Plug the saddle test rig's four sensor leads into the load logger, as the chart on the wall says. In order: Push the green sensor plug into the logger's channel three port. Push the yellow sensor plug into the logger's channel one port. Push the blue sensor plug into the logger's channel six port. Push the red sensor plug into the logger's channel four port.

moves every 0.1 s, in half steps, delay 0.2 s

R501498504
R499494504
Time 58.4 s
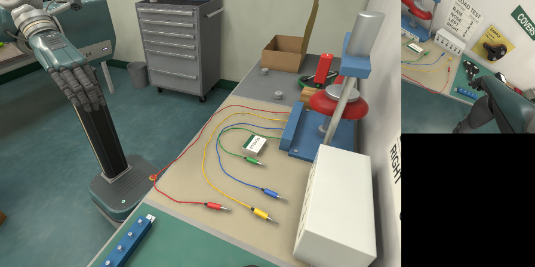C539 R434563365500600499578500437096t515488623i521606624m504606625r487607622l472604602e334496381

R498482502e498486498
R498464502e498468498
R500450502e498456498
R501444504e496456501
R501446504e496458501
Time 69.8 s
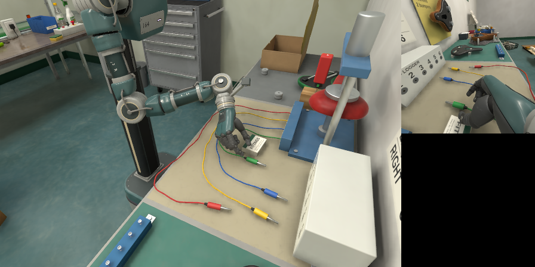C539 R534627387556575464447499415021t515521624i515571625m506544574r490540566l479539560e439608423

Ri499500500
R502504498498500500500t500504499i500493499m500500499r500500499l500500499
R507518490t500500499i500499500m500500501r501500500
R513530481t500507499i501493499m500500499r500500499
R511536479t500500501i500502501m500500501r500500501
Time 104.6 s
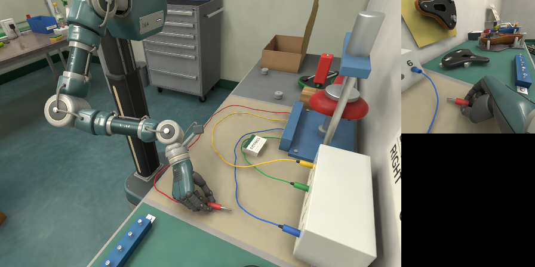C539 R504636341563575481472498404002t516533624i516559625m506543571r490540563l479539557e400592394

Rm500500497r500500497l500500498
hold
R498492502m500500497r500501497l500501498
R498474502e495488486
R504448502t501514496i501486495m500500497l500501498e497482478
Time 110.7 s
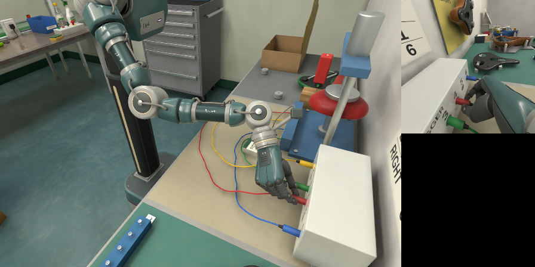C539 R557624337558575469454498411004t515534624i515561626m507545563r490543556l478541551e461588399

Rt500497500i500502500
Rt500492500i499507499m500498503r500499502l500499502
Ri499507500m500499504r500498506l500498505
Ri499504500m500499507r500499505
Rm500500504r500499503
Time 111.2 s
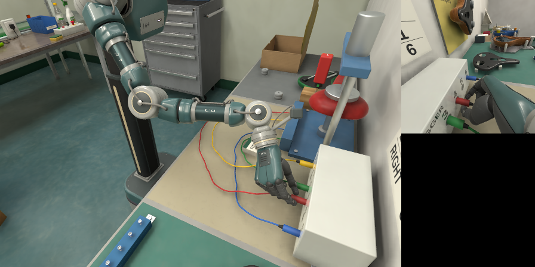C539 R557624337558575469454499411011t515529624i515566625m507544564r490542557l478541552e461588399

Ri500499500r500500502l501500502
Rm500500502r500500502
R498494504r500500502l501500502
R496490504r500500502l500500502
R487478509m499500502r500500502
R477460513l500500502e473504488
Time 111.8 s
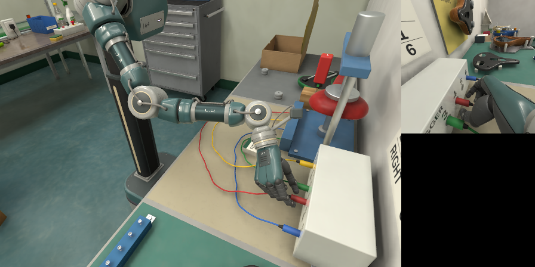C539 R557623337558575469454499411016t515526624i515569625m507544570r490541563l479539557e460588399

R461444522m500500502r500499501e459508485
R446434529m500500502r500499501e449512483
R436434536i500499500m500500502
R434434536
R444446532
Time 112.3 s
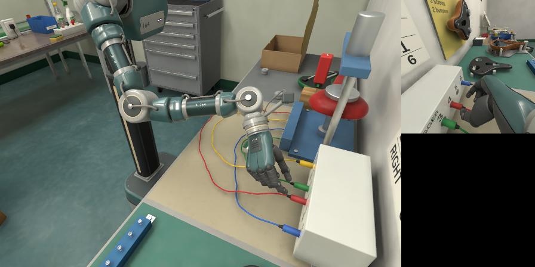C539 R550613341558575469454499411015t515525624i515569625m506543573r490540566l478539560e453590396

R459460525
R477476515
R488488507
hold
hold
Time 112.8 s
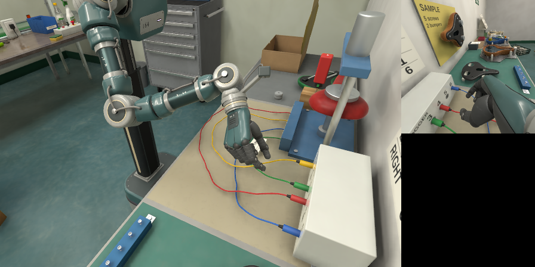C539 R538601347558575469454499411015t515525624i515568625m506543574r490540566l478539560e443593394

hold
R500498504
hold
hold
hold
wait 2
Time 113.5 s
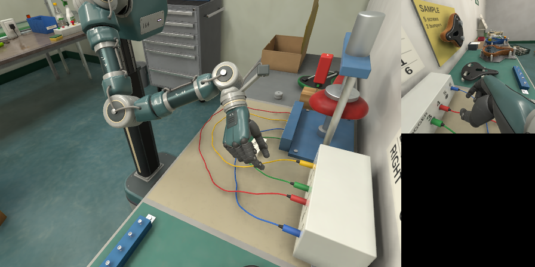C539 R537601347558575469454499411015t515525624i515568625m506543574r490540566l478539560e443593394

hold
hold
hold
hold
hold
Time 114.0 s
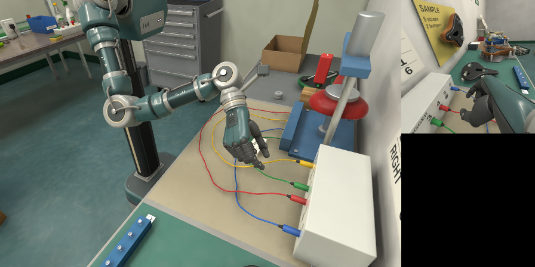C539 R537601347558575469454499411015t515525624i515568625m506543574r490540566l478539560e443593394

done
